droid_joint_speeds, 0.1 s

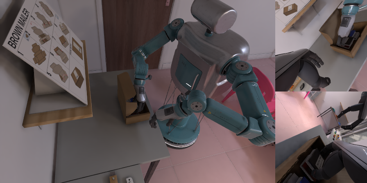R joints 63 14 -57 98 46 -72 -20, 534 34 61, 32 -6 -95, 19 98 0, 48, tips 15 15 124, 21 77 125, 4 79 125. L joints 85 63 -64 117 74 -71 25, 516 242 162, -5 2 -100, -88 47 5, 45, tips 15 -17 124, 21 -76 125, 4 -77 125. Torso joints 220. Base. Camera 859 518 822, -38 -56 -73, -87 48 9

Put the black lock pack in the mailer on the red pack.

[-0.06, -0.02, -0.04, -0.11, -0.05, 0.12, -0.06, 0.65, 0.000, 0.000, 0.000, 0.000, 0.000, 0.000, 0.000, 0.000, 0.000, 0.00, 0.00, 0.00, 0.00, 0.00, 0.00, -0.01, 0.53, 0.000, 0.000, 0.000, 0.000, 0.000, 0.000, 0.000, 0.000, 0.000, 0.000, 0.000, 0.000, 0.00]
